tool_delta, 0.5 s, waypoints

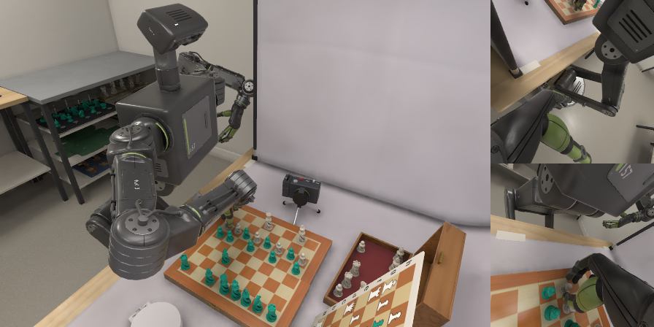R -62 647 688, 1 100 0, -30 0 95, 23, tips 15 28 125, 24 65 126, 6 66 125, -10 41 64, -21 39 59. L -135 598 1207, -87 48 10, -24 -60 76, 96, tips 15 12 123, 21 -106 124, 4 -106 125, -13 -107 122, -28 -104 102. Base. Camera 1453, -1 55 84, 100 1 0

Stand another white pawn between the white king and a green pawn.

R480494450500500500499t500500500i500500500m500500500r500500500l500500500 L500500499500500500500 B501500500
